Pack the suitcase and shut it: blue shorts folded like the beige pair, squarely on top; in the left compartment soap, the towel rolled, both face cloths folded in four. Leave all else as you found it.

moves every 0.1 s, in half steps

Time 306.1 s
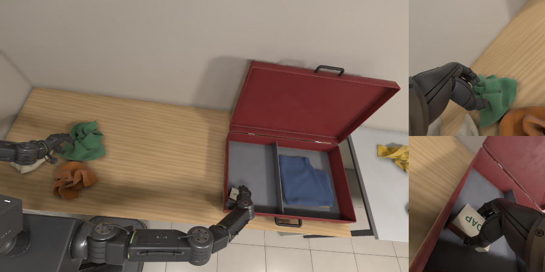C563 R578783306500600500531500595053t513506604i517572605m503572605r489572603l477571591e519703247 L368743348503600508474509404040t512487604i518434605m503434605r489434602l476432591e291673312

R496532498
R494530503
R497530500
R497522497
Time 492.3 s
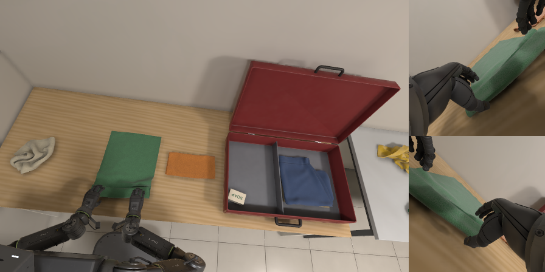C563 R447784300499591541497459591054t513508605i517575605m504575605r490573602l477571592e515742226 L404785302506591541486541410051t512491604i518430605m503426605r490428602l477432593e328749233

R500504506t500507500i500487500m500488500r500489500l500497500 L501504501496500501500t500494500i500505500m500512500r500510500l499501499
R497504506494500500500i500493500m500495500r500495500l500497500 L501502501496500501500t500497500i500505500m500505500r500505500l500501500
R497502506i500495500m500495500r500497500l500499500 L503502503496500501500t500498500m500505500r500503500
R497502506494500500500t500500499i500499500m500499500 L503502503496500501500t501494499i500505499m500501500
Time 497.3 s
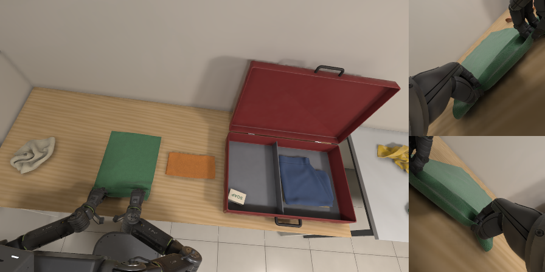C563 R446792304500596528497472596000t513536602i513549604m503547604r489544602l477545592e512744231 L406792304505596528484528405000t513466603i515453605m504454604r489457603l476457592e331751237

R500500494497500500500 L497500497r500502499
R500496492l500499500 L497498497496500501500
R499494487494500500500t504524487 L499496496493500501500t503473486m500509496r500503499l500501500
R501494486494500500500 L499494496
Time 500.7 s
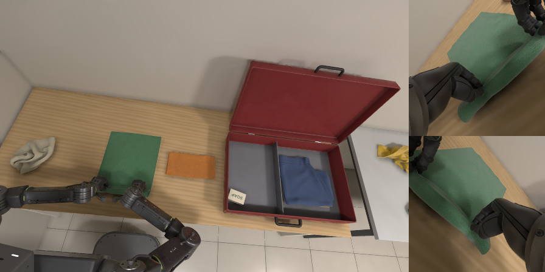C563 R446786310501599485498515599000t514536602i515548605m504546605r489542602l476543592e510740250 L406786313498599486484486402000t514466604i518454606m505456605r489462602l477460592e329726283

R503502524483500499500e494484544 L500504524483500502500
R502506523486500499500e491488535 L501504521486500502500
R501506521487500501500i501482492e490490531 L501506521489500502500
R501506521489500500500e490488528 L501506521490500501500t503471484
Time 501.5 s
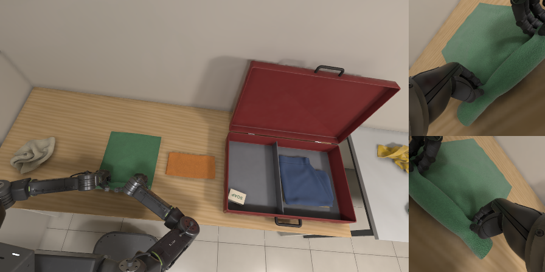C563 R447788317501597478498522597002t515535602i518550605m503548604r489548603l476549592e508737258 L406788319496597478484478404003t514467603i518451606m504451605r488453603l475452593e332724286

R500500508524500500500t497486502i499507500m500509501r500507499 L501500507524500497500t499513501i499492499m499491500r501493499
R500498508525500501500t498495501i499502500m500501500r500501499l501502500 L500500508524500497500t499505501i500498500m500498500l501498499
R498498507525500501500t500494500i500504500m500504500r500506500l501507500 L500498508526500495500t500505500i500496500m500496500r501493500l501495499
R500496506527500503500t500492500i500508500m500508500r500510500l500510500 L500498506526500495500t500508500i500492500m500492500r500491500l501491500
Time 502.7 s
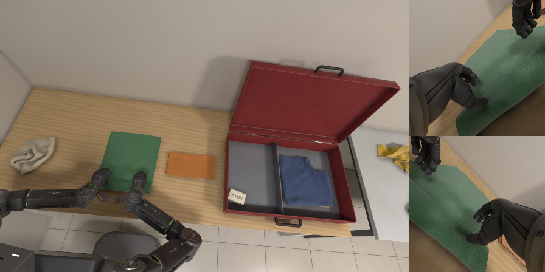C563 R447786321500597522498478597036t512515604i517564605m503564605r490564602l477565592e511741247 L407786324504597522484523404036t512485604i517436605m503436605r490436602l477434592e328729279

R499478482517500501500 L499478482516500499500
R499474479514500501500e512496486 L498476477513500499500
R499480482 L498480483509500498500
hold
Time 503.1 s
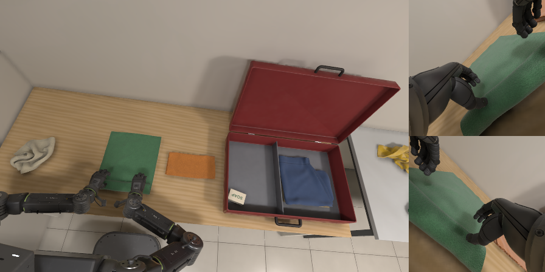C563 R447782319499595530498470595036t512515604i517564605m503564605r490564602l477565592e513741244 L407783321505595530484530406036t512485604i517436605m503436605r490436602l477434592e327730277

hold
L500498497
hold
hold
R499500487503500500500 L500502489503500500500
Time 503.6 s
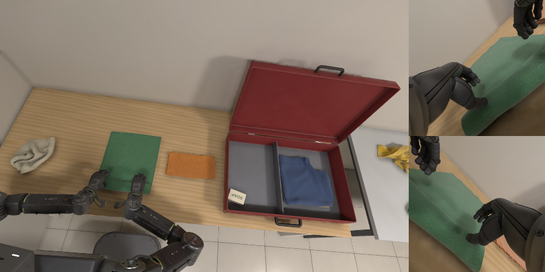C563 R447782318499595531498469595036t512515604i517564605m503564605r490564602l477565592e513740244 L407782321506595530485531406036t512485604i517436605m503436605r490436602l477434592e327730277

R499504479 L498506480
R498508469503500500500 L500508473506500500500
R497508467504500499500 L498508472
R497510467506500500500 L498508472504500499500e498518474
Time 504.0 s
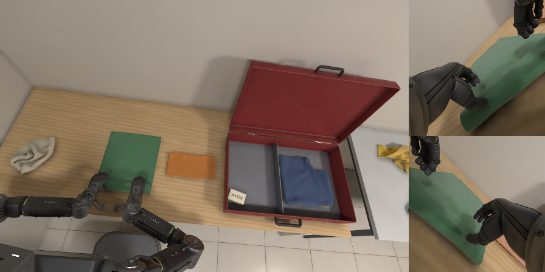C563 R446783314500595532498468595036t512515604i517564605m503564605r490564602l477565592e513741241 L407783318505594532485533407036t512485604i517436605m503436605r490436602l477434592e326732275

R498510469 L498510472504500499500e497522470
R498518477 L498518480e498524469
R499524487 L499524490e503522473
R500530497 L500530497e507520478
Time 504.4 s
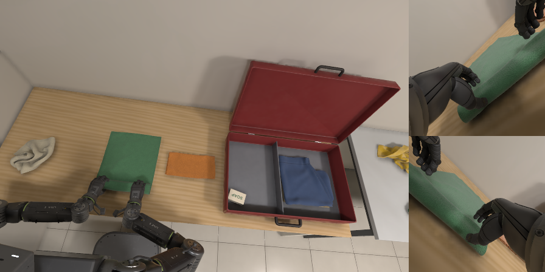C563 R446786311499594534498466594036t512515604i517564605m503564605r490564602l477565592e513742238 L406786314506594534485535407036t512485604i517436605m503436605r490436602l477434592e326735271

R500530500 L500530500e506518480
R500526500 L500526500e506514486
R500518500 L500518500
R500510500 L500512500
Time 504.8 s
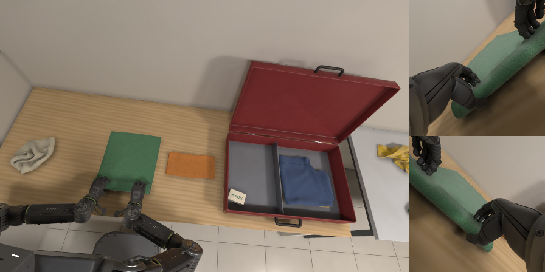C563 R446790311499594534498466594036t512515604i517564605m503564605r490564602l477565592e512743237 L406790315506594534485535407036t512485604i517436605m503436605r490436602l477434592e327738268

R500506500 L500508500
R500504500
L499502499
hold
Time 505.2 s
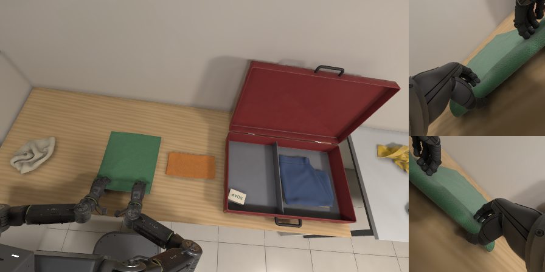C563 R446791311499594534498466594036t512515604i517564605m503564605r490564602l477565592e512743237 L406791315506594534485535407036t512485604i517436605m503436605r490436602l477434592e327738268

Rt500503500i500498500m500497500r500497500l500499500 Lt500497500i500502500m500502500r500503500l500502500
R500500497t500509500i500492500m500491500r500492500l500493500 Lt500492500i500507500m500508500r500508500l500507500
Rt500505500i500495500m500496500r500494500l500494500 L499502499t500489500i500511500m500511500r500511500l500511500
R500502497t501510498i500496499m500498499r500495500l500494500 Lt501492499i500503500m500502500r500504500l500505500
Rt502521493i500490497m500495498r500495500l500494500 Lt502480494i500510497m500504498r500504500l500504500
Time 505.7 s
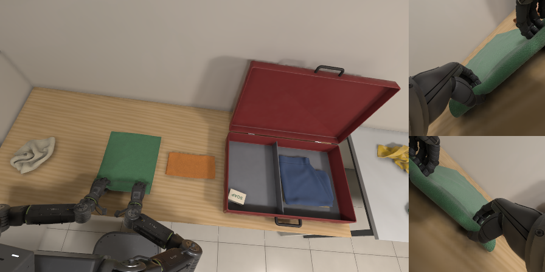C563 R446791311499594534498466594024t512522604i517558605m503558605r490557602l477559592e512743237 L406792315506594534485535407020t513476604i517444605m503444605r490445602l476443592e327738268

Rt504531487i500484495m500491497 Lt503470487i500515495m500507497r500503500l501504500
Li499516495m500509497
Rt502519491i500487496m500493498r500497500l500498500 L500500497
R500500497t501518491i499486496m500493498r500497500l500498500 L499500496i499515495m500507498r500503500l500502500
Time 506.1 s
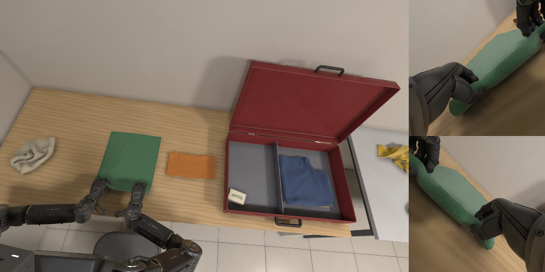C563 R446792311499594534498466594006t515535601i518554604m503554604r489553602l477555592e512743237 L406792315506594534485535407006t514465601i517446604m503447604r489447602l477447592e327738268

Rt501519491m500492498r500497500l500497500 L499502496t502480490l500502500
R502502496i499485495r500497500 Li500516495m501508498r500503500l500502500
Rm501492497r500497500l500497500 L497502497t502482491i500515495m501507498r500503499l500502500
Rt501519490i500484495m501492497r500497500 L497502497t502481491i500516495m501508498r500503499
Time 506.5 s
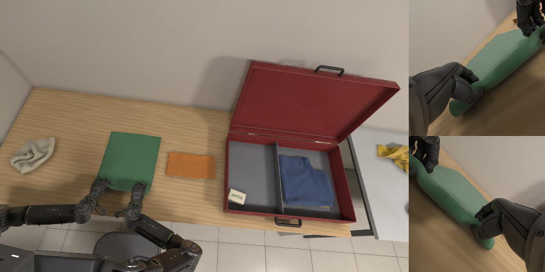C563 R446792311499594534498466594005t515536601i517553604m503553605r489551603l477551592e512743237 L406792314506594534485535408006t514465602i517446605m503447605r489449603l477449592e327738267

R500502497t501520489m501491497 Lt502479489i499517494m500508497r500503499l500502500
Rr500497499 Lt502478489
Rt501521489i500483494m500491497l500499500 Lt502477488i499518494m500509497r500503500
Rt501522489
Rm500491497r500497500l500499500 Lr500503500l500501500
R500500497t501523488i500483493m500490496l500499500 L497502497t503476487i500519493m501509496r501504499
R501498486497500500500i500482493 L498500486496500501500l500502500
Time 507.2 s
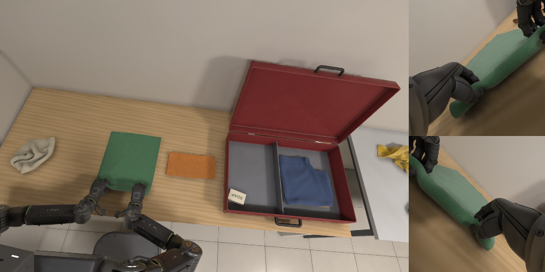C563 R446792311499594535498465594005t515535602i517553605m503552605r489549603l476549592e512743237 L406792314506594534485535408005t514466602i518447605m503448605r489451603l477451592e327738267

R500496476494500500500l500499500 L497496473493500501500
R497494465492500500500 L497494462490500501500m500509496e494506481
R496492460489500500500r500498499 L498492456490500501500e493512469
R496490457489500500500 L499490455489500502500e493518460
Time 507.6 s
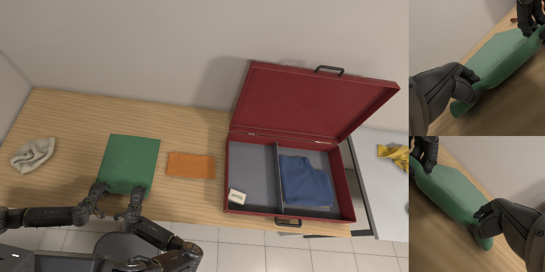C563 R446791306499595531498469595004t517535602i519553605m503551605r489548603l476548592e513743235 L406791309505595530485531406005t516466602i520448605m504449605r490452603l477453592e326739265

R497490462489500500500l501499500 L499490457491500502500t501475487e495518459
R498494472 L498492469493500501500e497514470
R499496484t500524487r501498500
Lm500509497
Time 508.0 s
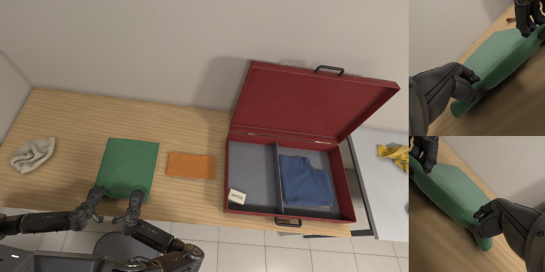C563 R446790301500596526498474596004t517535602i520552605m503551605r489547602l477547592e514742234 L405790304505596526484526405005t515466603i520448605m504450605r490453602l477453592e325741259

Lr500502500
Rm501491496 Lt501474486
Li497519493r500502500l500501500
R500496503494500500500 L500496503496500501500m501509496
R501490513486500499500 L501490513486500502500r500502499
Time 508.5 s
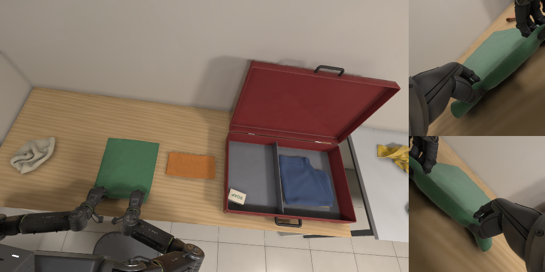C563 R446790301500597525498475597004t517535602i520552605m503551605r490546603l477547592e514742234 L405790304504597525484526405004t516467603i520449606m503451605r490454603l477454592e325741259

R501484521477500499500 L502484520477500505500t501473485i496519492m501509496l500501500
R500480527472500499500i497482493 L502482526472500504500r500502499
R502482528469500499500 L503482527470500506500t502472485
R502484528469500499500 L502484528469500504500
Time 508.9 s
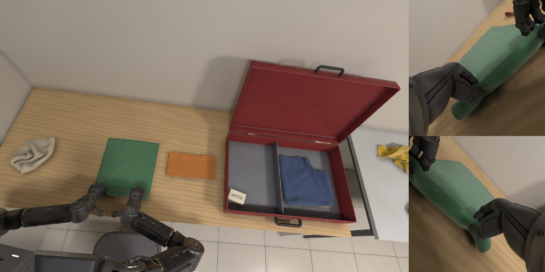C563 R446787305500599512498488599004t517535603i519552605m503550605r490546603l477547592e514741240 L406788307502599512484512402004t514467603i514449605m503452605r490455602l477455592e326739264

R503488530469500499500e491488555 L502486531470500506500
R502490531469500499500e488486555 L500490530472500504500t503472485
R502492531469500499500e486488553 L500492533472500504500r500501500
R502494531470500500500m501491497e484490550 L502494531470500503500
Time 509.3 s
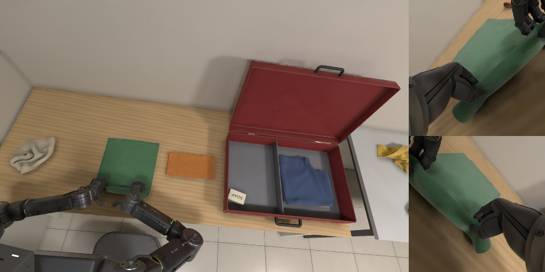C563 R446786309500600494498506600004t517534603i518552605m503550604r490546603l477547592e512739248 L406786312499600495484495401004t514467603i514449605m503452605r490455602l477455592e329737270

R502496528473500500500e484490547 L500496530473500503500e518482540
R503498527477500499500t500526486l500499500e488486543 L500500527477500505500r500501500e515480537
R502500526483500499500i499482493r500499500e491484541 L500502524481500503500i503519492e514478536
R502504523486500499500e491482538 L500504524486500502500e513478532
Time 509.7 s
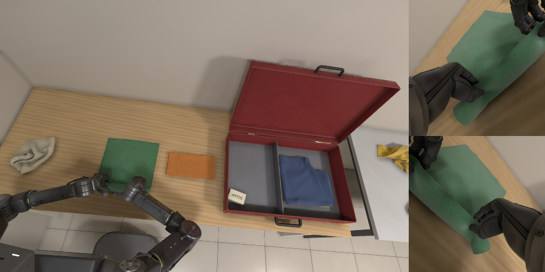C563 R446786313501598481498519598004t517534603i519551605m504549605r490545603l477546592e510738256 L406786316497598481484481403004t515467604i516449605m504452605r489456602l477455592e332734276

R501506521487500498500i498482493e493482537 L501504521487500501500m500508496e512478530
R501506521489500500500m500491496e491482535 L501506521487500501500t501471484i494517493m500509496r500501500l500501500e512478530
R501504518t499524487i497485494m500493496l500501500e495486527 L501504518493500501500t500474487i492514495m500508497r500500499l500499500e509484522
R501502516504500502500t498511495i499493497m500499498r499505500l499505500 L499502517504500499500t499488495i494506498m501501499r500494500l500495500e504492510
